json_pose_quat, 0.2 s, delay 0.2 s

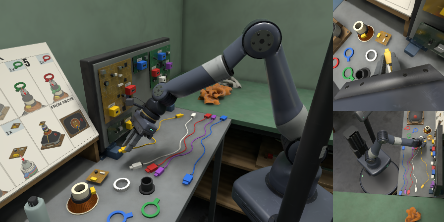R 329 508 92, -3 64 -76, 100 6 1, 17. Camera -342 629 552, 84 -34 -44, -37 -93 0
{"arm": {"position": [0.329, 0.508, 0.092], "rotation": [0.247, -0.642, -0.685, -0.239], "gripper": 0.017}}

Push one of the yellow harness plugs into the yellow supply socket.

{"arm": {"position": [0.309, 0.518, 0.161], "rotation": [0.205, -0.738, -0.583, -0.272], "gripper": 0.000}}
